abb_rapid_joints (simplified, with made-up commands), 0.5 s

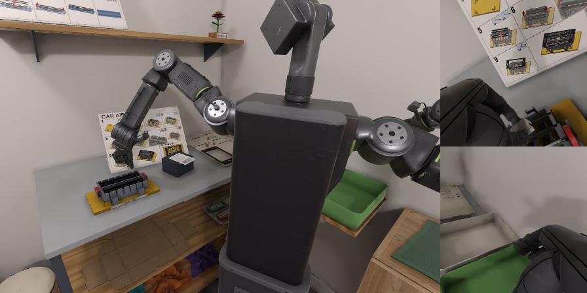R joints -40 68 66 140 106 -72 35, 324 -268 308, -11 51 -85, 98 18 -2, 81, tips 13 -10 103, 18 89 104, 3 90 105, -11 90 102, -24 88 86. L joints 140 53 93 116 -61 -56 -116, 72 625 116, 13 -11 -99, -32 -95 6, 2, tips 14 -30 105, 14 -50 105, 6 -38 53, -9 -36 47, -18 -35 43. Torso joints 733. Base. Camera -541 -46 578, 84 36 -40, 40 -91 4
T_ROB_R: MoveAbsJ [-39.8,67.8,65.6,140.3,106.1,-72.5,35.4], v10, fine, tool0;
T_ROB_R: g_MoveTo 80.6;
T_ROB_R: Set_thumb [12.6,-10.3,103.3];
T_ROB_R: Set_index [17.7,89.0,104.3];
T_ROB_R: Set_middle [3.3,89.5,105.3];
T_ROB_R: Set_ring [-10.5,89.9,102.2];
T_ROB_R: Set_little [-23.6,87.9,85.7];
T_ROB_L: MoveAbsJ [139.6,52.6,92.8,116.3,-60.6,-56.5,-116.4], v10, fine, tool0;
T_ROB_L: g_MoveTo 1.7;
T_ROB_L: Set_thumb [13.8,-29.5,104.5];
T_ROB_L: Set_index [14.0,-49.7,105.4];
T_ROB_L: Set_middle [5.5,-37.9,52.9];
T_ROB_L: Set_ring [-8.6,-36.2,46.6];
T_ROB_L: Set_little [-18.2,-34.9,42.9];
Set_torso [732.8];
Set_base [0.0,0.0,0.0];

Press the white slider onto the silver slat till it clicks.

T_ROB_R: MoveAbsJ [-39.8,67.8,65.6,140.3,106.0,-72.5,35.4], v10, fine, tool0;
T_ROB_R: Set_thumb [12.5,-10.3,103.3];
T_ROB_R: Set_index [17.8,89.0,104.3];
T_ROB_R: Set_ring [-10.6,89.9,102.2];
T_ROB_L: MoveAbsJ [138.5,64.3,90.8,112.9,-53.3,-68.2,-133.2], v150, fine, tool0;
T_ROB_L: g_MoveTo 0.0;
T_ROB_L: Set_thumb [14.3,-37.5,102.1];
T_ROB_L: Set_index [14.9,-41.7,102.9];
T_ROB_L: Set_middle [5.5,-37.9,52.8];
T_ROB_L: Set_ring [-8.9,-35.6,47.1];
T_ROB_L: Set_little [-17.9,-34.9,43.0];
Set_base [0.0,-0.1,0.0];
